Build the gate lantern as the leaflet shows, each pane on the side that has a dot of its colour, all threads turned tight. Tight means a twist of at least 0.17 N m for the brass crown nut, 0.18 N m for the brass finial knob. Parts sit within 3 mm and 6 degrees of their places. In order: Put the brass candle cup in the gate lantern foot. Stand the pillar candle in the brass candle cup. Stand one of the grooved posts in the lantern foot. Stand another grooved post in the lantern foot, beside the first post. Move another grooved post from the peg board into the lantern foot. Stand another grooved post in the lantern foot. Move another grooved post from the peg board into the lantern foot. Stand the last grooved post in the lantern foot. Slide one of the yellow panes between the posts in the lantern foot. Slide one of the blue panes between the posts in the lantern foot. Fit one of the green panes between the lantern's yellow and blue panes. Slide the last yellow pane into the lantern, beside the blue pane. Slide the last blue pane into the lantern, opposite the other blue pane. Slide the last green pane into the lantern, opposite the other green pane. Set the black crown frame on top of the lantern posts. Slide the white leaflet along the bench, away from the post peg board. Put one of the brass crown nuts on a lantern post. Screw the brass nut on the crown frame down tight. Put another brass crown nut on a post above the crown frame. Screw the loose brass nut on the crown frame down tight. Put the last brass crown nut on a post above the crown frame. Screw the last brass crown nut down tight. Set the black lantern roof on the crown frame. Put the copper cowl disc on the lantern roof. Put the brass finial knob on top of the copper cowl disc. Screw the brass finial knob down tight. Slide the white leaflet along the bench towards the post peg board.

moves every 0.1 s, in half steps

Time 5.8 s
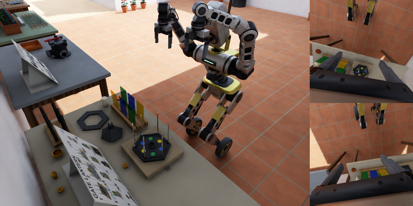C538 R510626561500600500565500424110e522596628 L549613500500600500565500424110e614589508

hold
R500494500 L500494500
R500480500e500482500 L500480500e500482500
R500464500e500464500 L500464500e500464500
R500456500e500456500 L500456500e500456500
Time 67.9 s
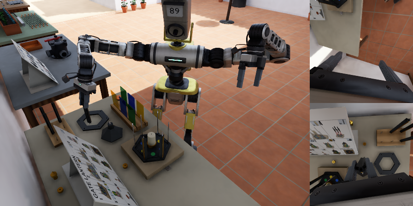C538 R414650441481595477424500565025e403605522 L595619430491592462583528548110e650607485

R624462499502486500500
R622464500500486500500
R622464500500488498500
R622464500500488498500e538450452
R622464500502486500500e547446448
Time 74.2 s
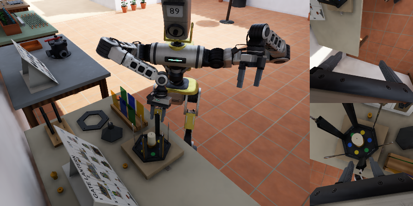C538 R499676442488595473408500538046e442593475 L595619430491592462583528548110e650607485

R498428500
R488420500
R456426502500504500500
R418444507502508500500e434484561
R390472510502512500500e419502570
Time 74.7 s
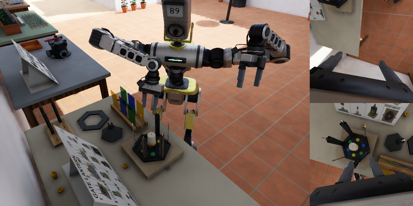C538 R486657443488596473409500542046e432586486 L595619430491592462583528548110e650607485

R378498511500512500500e414520575
R374510511500512500500
R374512511500512502500
R374512511500512502500
R372510510500514502500
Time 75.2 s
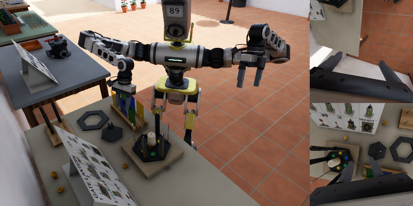C538 R452659446485596475414500552046e411595507 L595619430491592462583528548110e650607485

R372510510500514500500e454546582
R372512510500512500500e463552576
R374512509500512502500e470560567
R372512510500512502500e478554559
R372510512500512502500e487538551
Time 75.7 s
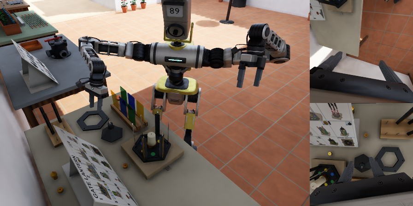C538 R417662448483596477421500561046e401610527 L595619430491592462583528548110e650607485

R372510512498514502500
R374510509498514502500
R374510509500512502500
R374510509500512502500
R372510510500512500500
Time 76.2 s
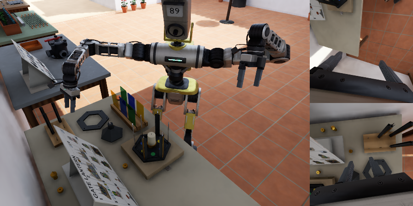C538 R383665452480596479428500570046e400617535 L595619430491592462583528548110e650607485

R372510510498512500500
R375510507498512502500
R383508507500512502500
R397506505500512502500
R419504503498508502500
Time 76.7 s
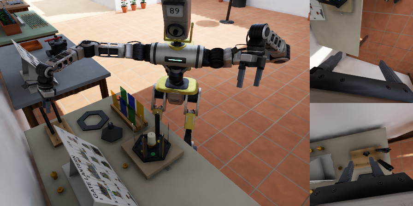C538 R352668455478596482436500577046e400616529 L595619430491592462583528548110e650607485

R443502500498506502500
R469500498
hold
hold
hold
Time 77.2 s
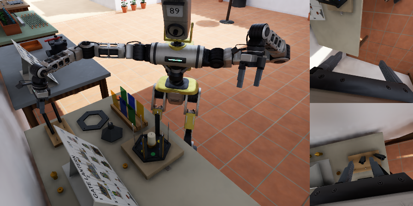C538 R347668454477596482438500578046e400616524 L595619430491592462583528548110e650607485

R500522498
R500544498
R502558500
R502560500
R502552500
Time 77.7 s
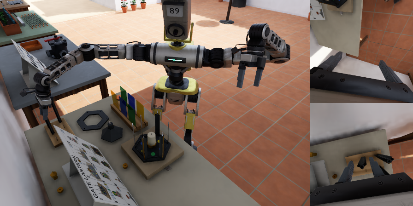C538 R347681454477596482438500578046e400619524 L595619430491592462583528548110e650607485

R500538500
R500520498
R500506500
hold
hold
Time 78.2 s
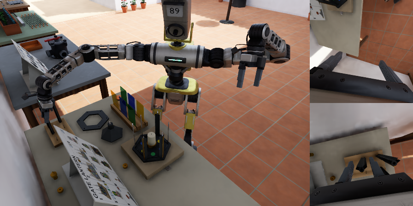C538 R347685454477595482438500578046e400620523 L595619430491592462583528548110e650607485

R500500500500500500460
R500500500500500500460
R500500500500500500465
hold
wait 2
R500476500
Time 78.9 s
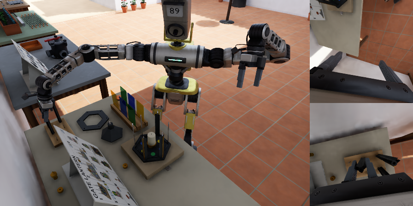C538 R347684454477595482438500578025e400620523 L595619430491592462583528548110e650607485

R502450500
R508426499500498500500e502476512
R520416496500492500500e501474514
R559426491500480498500e497486529
R595444488500468500500e496498543
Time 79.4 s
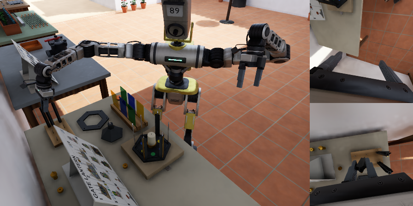C538 R356665453479595479430500571025e400616528 L595619430491592462583528548110e650607485

R617454486500460500500e497502541
R623458485500458500500
R625462483502458498500
R625462483502458498500
R627464484502458498500
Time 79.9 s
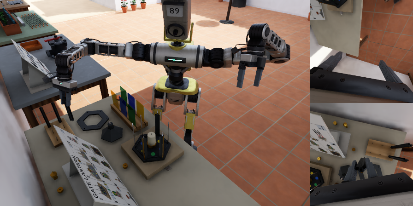C538 R389654449488595473408499540025e400616535 L595619430491592462583528548110e650607485

R627462484500458500500
R627462484500456498500
R627462484500456498500e506468477
R627462484502458498500
R627462484502458500500
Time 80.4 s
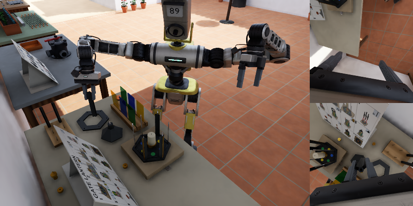C538 R422644445499596470400499502025e401609529 L595619430491592462583528548110e650607485

R627464484500458500500
R625462485500458498500
R626460487500456498500e527450446
R628462486500456498500e534448441
R626462487500458500500e539450438
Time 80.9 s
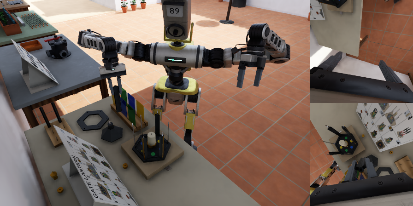C538 R456633441510595472407499463025e407597515 L595619430491592462583528548110e650607485

R622464488502460498500e545456435
R614476487500462498500e544466439
R596494490500468498500e539478446
R558520495500480500500e520494468
R524536498500492498500
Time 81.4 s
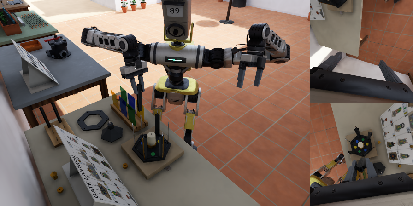C538 R480632439517596477421499439025e417589501 L595619430491592462583528548110e650607485

R504528499500498498500
hold
hold
hold
R498508498
R498516498
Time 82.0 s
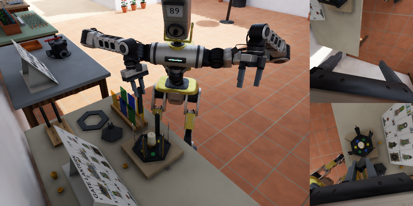C538 R480635439518595476421500439025e417591500 L595619430491592462583528548110e650607485

R500518500
R500516500
R500512500
R500510500
hold
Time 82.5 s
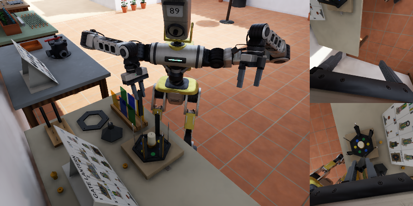C538 R480639439518596477421500439025e416593500 L595619430491592462583528548110e650607485

hold
R500500500
hold
R500504500
R500522500
R500546500
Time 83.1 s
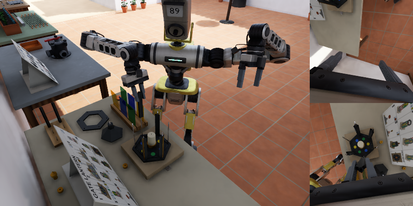C538 R480643439518595476421500439025e416593499 L595619430491592462583528548110e650607485

R498568498
R498582498e494524491
R500588498
R500590500
R500588500
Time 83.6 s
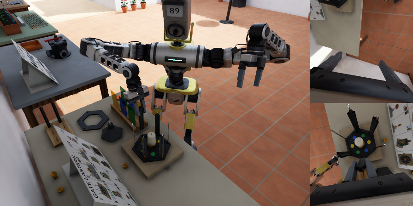C538 R480663439518596477421500439025e414601496 L595619430491592462583528548110e650607485

R498580500
R498562500
R500542500
R500522500
hold
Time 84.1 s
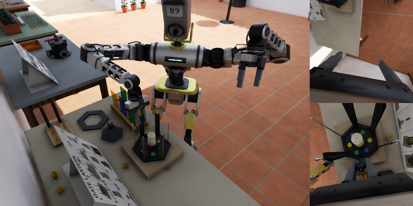C538 R480677439518595476421500439025e414607494 L595619430491592462583528548110e650607485

hold
R500502500500500500517
hold
hold
R500500500
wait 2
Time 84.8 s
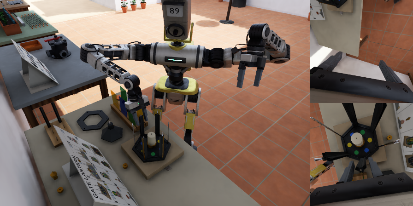C538 R480678439518595476421500439042e414607494 L595619430491592462583528548110e650607485

R500474500500500500504e505482503
R500448498
R498426500500502502500
R486422503502504502500
R444444506504518501500
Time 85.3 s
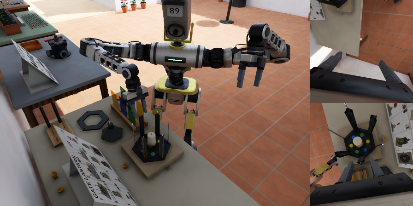C538 R477662439517596476419500441046e413601497 L595619430491592462583528548110e650607485

R400476510507534503500
R374496513509542504500e464514568
R368504512509544504500e470514567
R368508512509544504500
R366510515509544504500
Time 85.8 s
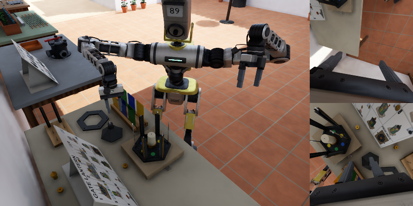C538 R447661442506598479404500473046e405605514 L595619430491592462583528548110e650607485

R367512517511546502500
R367510517511546502500
R366510515511544502500
R368510514510544500500e495510519
R369510516510546500500e498504511
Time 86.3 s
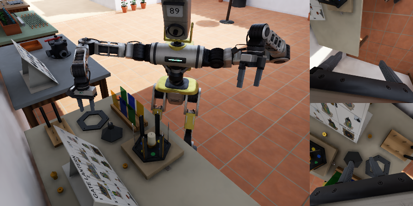C538 R411664446499599487401501514046e401611525 L595619430491592462583528548110e650607485

R369508516510546500500e500500500
R369508516510544498500
R370508514510544498500
R380508512508542499500
R394508510506536499500
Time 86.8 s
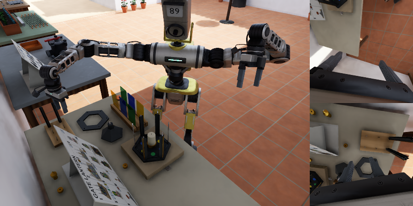C538 R374666451499600497417501556046e402612521 L595619430491592462583528548110e650607485

R416506508506528499500
R440504505504522499500
R468500502
hold
hold
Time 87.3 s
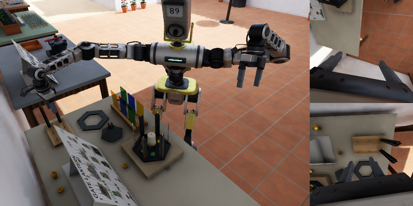C538 R364667452500600500425500566046e403612513 L595619430491592462583528548110e650607485

R500500498
B500500498
B501500489
B504500472
R498502502 L498500498 B507500455
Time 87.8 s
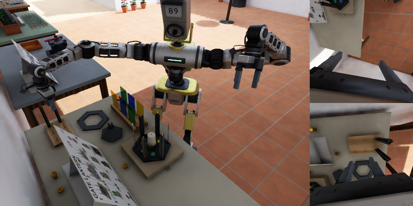C538 R359666461499600500428500570046e403612517 L589619426489592463586528543110e648607480

R496502503500502500500 B508500448
B508500453
B505500467
R502500498
R503500495 L502500502
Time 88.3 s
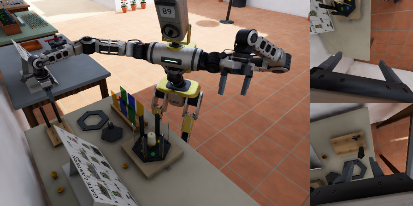C538 R351667480500600500438500579046e401612532 L574619417485592464590527533110e638607460

hold
hold
hold
hold
hold
R494510501
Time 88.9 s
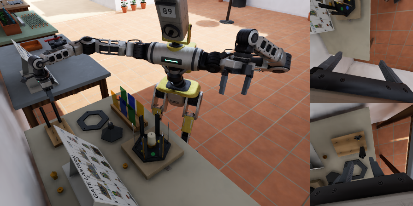C538 R351667479499600500438500578046e401612532 L575619417485592464590528533110e639607461

R490518502
R492514501
hold
hold
R500520500
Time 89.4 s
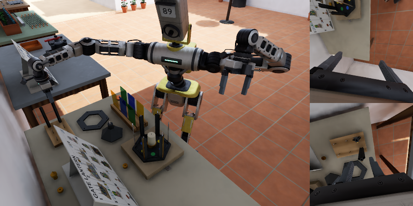C538 R350669479499600500438500578046e401613530 L575619417485592464590528533110e639607461

R500542502
R502556502
R502558502
R502550500
R500538500
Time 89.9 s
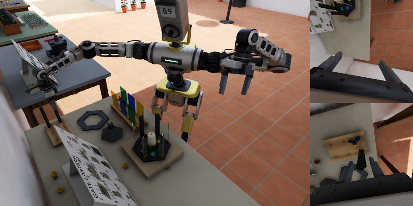C538 R350683479500600500438500578046e400618531 L575619417485592464590528533110e639607461

R500520500
hold
R500500500
hold
R500500500500500500460
R500500500500500500460
R500500500500500500460
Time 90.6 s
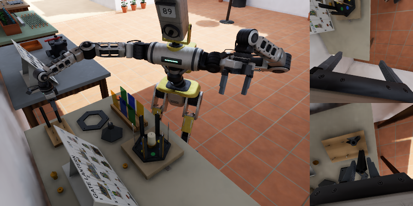C538 R350685479499600500438500578032e400619531 L575619417485592464590528533110e639607461

R500500500500500500490
R500500500500500500490
R500500500500500500490
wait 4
R500476500
R500450500
R506428497
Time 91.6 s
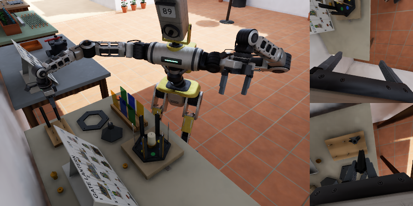C538 R350678479499600500438500578025e400617531 L575619417485592464590528533110e639607461

R519420494502502500500
R554428482502506500500
R590446471500510500500
R610460465500510498500e502480530
R615466462500510498500e503480516
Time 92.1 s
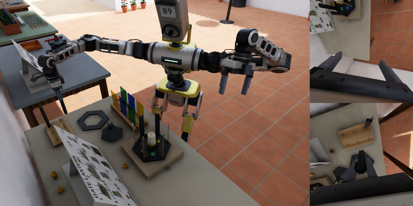C538 R367663474499600500443499582025e400611538 L575619417485592464590528533110e639607461

R617468460500512498500e505478503
R619468462500512498500
R619468462502512498500
R619470460502510498500
R617470460500510498500
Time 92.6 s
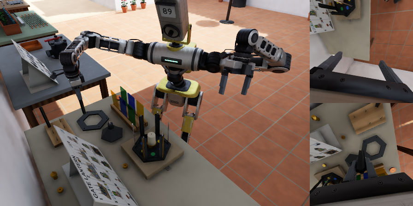C538 R401654462499600500452499588025e402605535 L575619417485592464590528533110e639607461

R617468462500512500500
R617466462500512500500e521458451
R617468460500510498500
R617468460500510498500
R617468462500512498500
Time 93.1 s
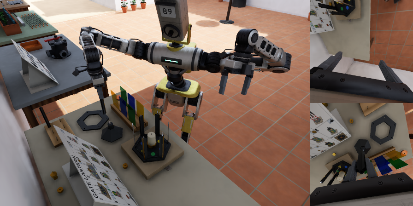C538 R433645452499600500462500592025e408595521 L575619417485592464590527533110e639607461

R615468462500512500500
R615468462500512500500e553456435
R615468460500510498500e561458436
R615468460500510498500
R615468462500512500500
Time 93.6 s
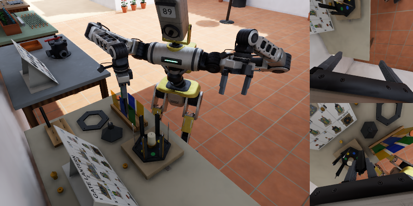C538 R464636442499600501472499596025e423584504 L575619417485592464590527533110e639608461

R617470462498512500500
R617474462498510498500
R617476460500510498500
R617478460500512500500
R617482462498512500500
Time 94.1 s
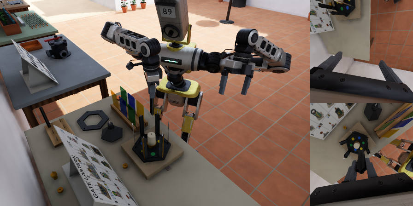C538 R496630431499600500482499598025e447579487 L575619417485592464590527533110e639607461

R604494466498510500500
R586510472500508498500
R552528482
R519538492
R502528498
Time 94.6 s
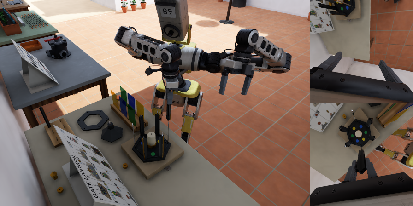C538 R512634426500600500487500599025e464583480 L575619417485592464590528533110e639607461

hold
hold
hold
R498502502
R499506504
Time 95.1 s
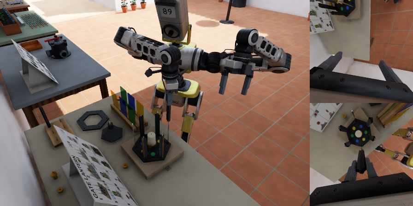C538 R512636426500600500487500599025e463583480 L575619417485592464590528533110e639607461

R499510504
R500512502
R500510500
R500510500
R500510500
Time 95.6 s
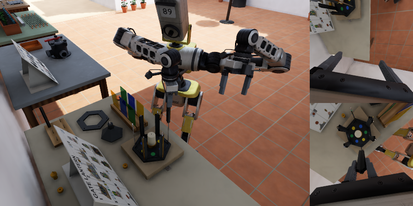C538 R512639427500600500487500599025e462584479 L575619417485592464590528533110e639607461

R500510500
hold
hold
hold
R500522500
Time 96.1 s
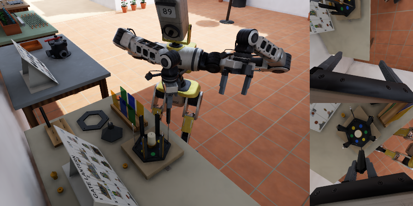C538 R512640427500600500487500599025e462584479 L575619417485592464590528533110e639607461

R500546500500500502500
R498570500
R498582500e496520489
R498590500e497526486
R498590500
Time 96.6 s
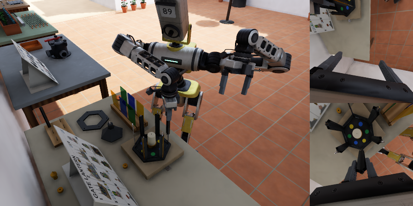C538 R512658427500600500487500599025e461590476 L575619417485592464590528533110e639607461

R498588500
R498580500
R498564500
R498544500
R498522500
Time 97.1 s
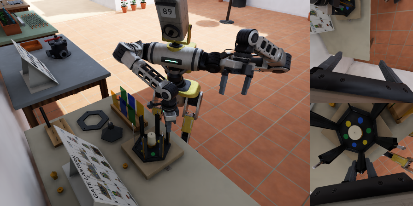C538 R512678427499600500487500599025e461598472 L575619417485592464590528533110e639607461

hold
hold
R498502498500500500517
hold
hold
hold
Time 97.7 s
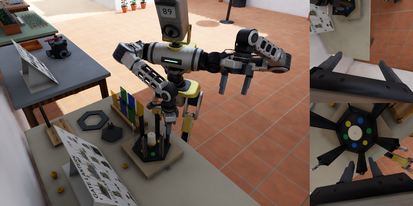C538 R511678427499600500487500599042e461599472 L575619417485592464590528533110e639608461

hold
hold
R500476500500500500504
R500450500
R500428500
R493420503
